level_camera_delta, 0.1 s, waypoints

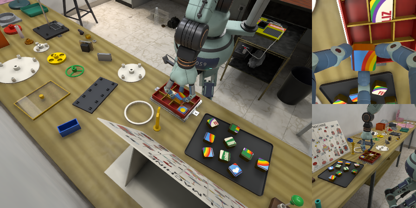R 114 520 472, 1 100 0, 97 -1 23, 35, tips 0 -26 146, 22 12 147, -22 13 146. Base. Camera 609, 3 78 63, 100 -4 0

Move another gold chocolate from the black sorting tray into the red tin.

R480504512500503501486t500507498i491495497m509495497 B500500500
